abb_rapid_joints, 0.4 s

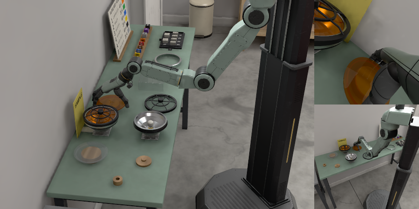R joints 38 25 78 3 -65 -5, 631 -388 24, 2 -2 -100, 84 -55 3, 115, tips 20 -27 139, 28 139 141, 5 139 142, -16 135 140. Torso joints 667. Base. Camera 1364 1588 1404, -38 -75 -55, -89 45 -1
MoveAbsJ [37.6,25.0,78.3,2.9,-64.9,-4.6], vmax, fine, tool0;
g_MoveTo 115.2;
Set_thumb [20.4,-26.9,139.3];
Set_index [27.8,139.0,141.0];
Set_middle [4.7,139.0,141.9];
Set_ring [-16.4,135.4,140.2];
Set_torso [666.9];
Set_base [0.0,0.0,0.0];

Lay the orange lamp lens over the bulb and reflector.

MoveAbsJ [37.6,25.1,78.5,2.8,-65.4,-4.6], vmax, fine, tool0;
Set_thumb [17.8,-16.7,142.8];
Set_index [26.7,126.9,145.0];
Set_middle [5.9,131.8,143.2];
Set_ring [-15.4,129.0,142.8];
